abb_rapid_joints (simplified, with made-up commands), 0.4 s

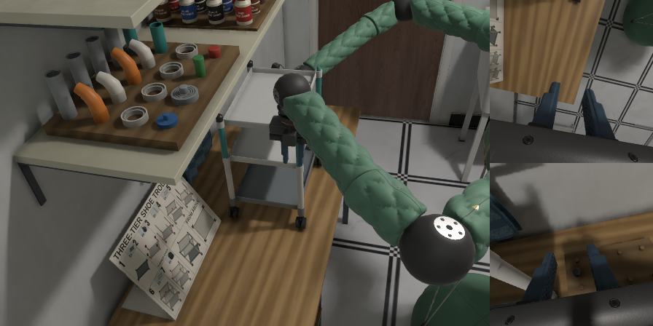R joints 84 49 -102 97 25 -48 -100, 975 -284 239, 83 0 -56, 1 -100 2, 40. L joints 111 62 -100 114 -79 94 -37, 691 331 478, 2 1 -100, -100 -1 -2, 30. Torso joints 779. Base. Camera 446 1259 1298, 29 -70 -65, -95 -30 -10
T_ROB_R: MoveAbsJ [84.4,48.5,-102.3,96.8,25.0,-47.8,-99.9], v10, fine, tool0;
T_ROB_R: g_MoveTo 39.7;
T_ROB_L: MoveAbsJ [111.4,61.5,-99.7,114.4,-78.6,93.9,-36.9], v10, fine, tool0;
T_ROB_L: g_MoveTo 29.5;
Set_torso [778.7];
Set_base [0.0,0.0,0.0];

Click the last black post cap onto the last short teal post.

T_ROB_R: MoveAbsJ [78.5,45.4,-104.2,87.9,20.6,-34.8,-100.3], v300, fine, tool0;
Set_base [0.1,0.1,0.0];
